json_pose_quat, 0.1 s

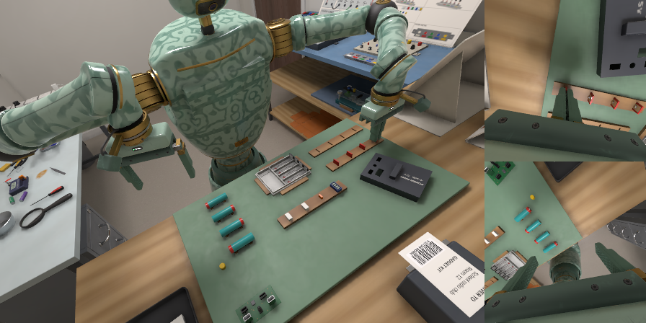R 411 -284 199, -1 0 -100, -38 -93 0, 110. L 494 292 41, 0 0 -100, 0 -100 0, 2. Base. Camera 822 -239 533, -69 23 -68, 48 86 -20
{"right": {"position": [0.411, -0.284, 0.199], "rotation": [0.001, 0.981, -0.193, -0.006], "gripper": 0.110}, "left": {"position": [0.494, 0.292, 0.041], "rotation": [0.000, 1.000, -0.001, 0.001], "gripper": 0.002}, "base": [0.000, 0.000, 0.000]}

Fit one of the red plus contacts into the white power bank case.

{"left": {"position": [0.494, 0.291, 0.052], "gripper": 0.000}}
